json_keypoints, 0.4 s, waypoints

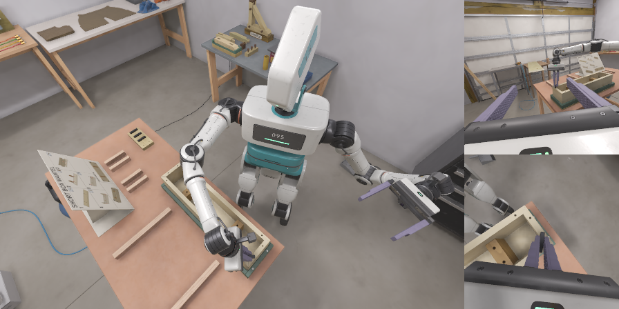R 558 7 141, -13 35 -93, 94 34 0, 10. L 351 373 341, 67 -74 -7, -74 -68 1, 128. Base. Camera 726 22 1015, -55 -21 -81, -32 95 -2
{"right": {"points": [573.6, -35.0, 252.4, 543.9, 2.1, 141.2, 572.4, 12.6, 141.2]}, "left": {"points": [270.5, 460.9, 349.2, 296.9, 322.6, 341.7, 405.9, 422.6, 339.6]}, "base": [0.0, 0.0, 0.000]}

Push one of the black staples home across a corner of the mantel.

{"right": {"points": [575.5, -33.9, 251.5, 538.6, 0.4, 140.1, 582.1, 16.4, 140.3]}, "left": {"points": [270.9, 460.7, 349.4, 297.4, 322.5, 341.7, 406.3, 422.7, 339.6]}}
